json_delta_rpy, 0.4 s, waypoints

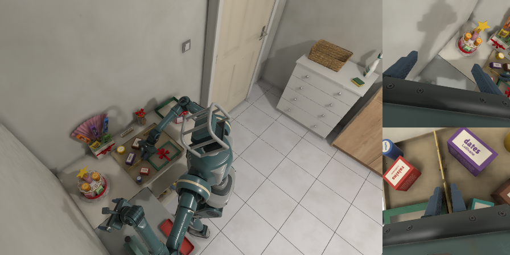R 499 -16 35, 25 53 -81, 90 -43 0, 20. L 354 481 435, 74 3 -67, 5 -100 0, 110. Base. Camera -77 654 1494, 19 -57 -80, -94 -34 2

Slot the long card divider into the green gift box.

{"right": {"rotation": {"roll": 0.5, "pitch": -0.8, "yaw": 0.3}, "grip": 0.00}, "left": {"position": {"x": 0.1, "y": 0.0, "z": -0.5}}, "base": {"forward": -0.1, "left": -0.2, "turn_left": 0.0}}
